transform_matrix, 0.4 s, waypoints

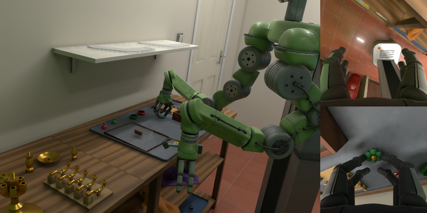R 471 -558 28, 13 -18 -97, 81 58 0, 31, tips 18 -23 147, 18 24 146, -18 17 145, -18 -17 145. L 363 217 86, 0 0 -100, 0 -100 0, 126, tips 18 74 147, 18 -74 147, -18 -74 147, -18 74 147. Base. Camera 470 1127 657, 1 -95 -33, -99 -4 11
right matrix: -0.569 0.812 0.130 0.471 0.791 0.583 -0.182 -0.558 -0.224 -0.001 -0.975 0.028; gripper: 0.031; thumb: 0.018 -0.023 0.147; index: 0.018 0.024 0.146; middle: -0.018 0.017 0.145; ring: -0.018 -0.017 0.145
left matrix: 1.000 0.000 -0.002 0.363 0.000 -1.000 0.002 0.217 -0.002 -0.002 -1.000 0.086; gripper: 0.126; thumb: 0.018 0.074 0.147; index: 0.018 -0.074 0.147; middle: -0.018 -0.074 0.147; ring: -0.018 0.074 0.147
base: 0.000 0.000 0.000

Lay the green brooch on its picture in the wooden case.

right matrix: -0.567 0.813 0.133 0.432 0.792 0.583 -0.182 -0.579 -0.225 0.002 -0.974 0.078; gripper: 0.017; thumb: 0.018 -0.018 0.146; index: 0.018 0.017 0.145; middle: -0.018 0.018 0.145; ring: -0.018 -0.018 0.145
left matrix: 1.000 0.000 -0.001 0.363 0.000 -1.000 0.001 0.217 -0.001 -0.001 -1.000 0.086
base: 0.000 0.001 0.000
